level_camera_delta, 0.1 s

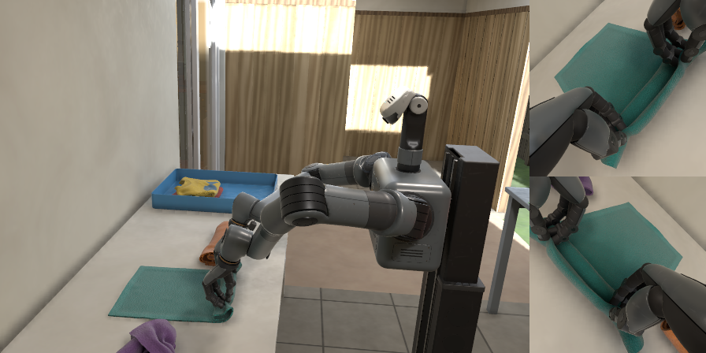R -84 757 1360, 29 96 -2, -94 28 -21, 0, tips 18 44 121, 25 61 125, 6 58 124, -13 53 121. L -92 757 1189, 30 95 -2, 90 -29 -33, 0, tips 18 -42 122, 25 -59 125, 6 -57 124, -13 -52 121. Base. Camera 1605, 1 30 95, 100 -3 0

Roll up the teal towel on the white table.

R490501501499500487501t503525487i498479491m500491496r500501500 L490500501498500487500t503472486i498521491m500509495r500500500 B500500500
